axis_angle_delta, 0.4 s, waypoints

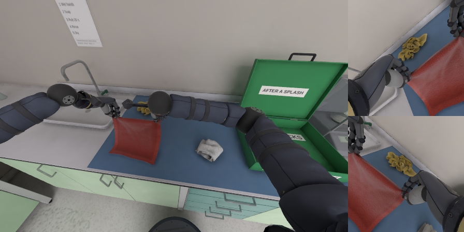R 533 37 1085, 8 11 -99, 100 -5 8, 1, tips 16 41 123, 21 57 125, 4 57 125, -13 52 121, -27 54 110. L 582 239 1085, 3 -12 -99, -91 40 -7, 0, tips 16 -42 123, 21 -56 126, 4 -56 125, -12 -51 122, -28 -53 109. Base. Head -6 43. Camera 132 -7 1477, 73 -7 -68, -10 -100 0

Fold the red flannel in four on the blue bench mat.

right position: -0.8 -3.0 6.0; rotation: -0.52 0.51 -0.68 0.2; gripper: 0.0; thumb: 0.0 0.5 -0.2; index: 0.0 -0.5 -0.2; middle: 0.0 -0.4 -0.2; ring: 0.0 -0.1 0.0; little: 0.0 -0.1 0.0
left position: -0.9 -3.0 5.9; rotation: -0.51 -0.85 -0.11 1.2; thumb: 0.0 -0.6 -0.2; index: -0.1 0.7 -0.2; middle: 0.0 0.3 -0.1; ring: 0.0 0.1 0.0; little: 0.1 0.1 0.0
base: 0.0 0.0 0.0
head: -0.2 0.0
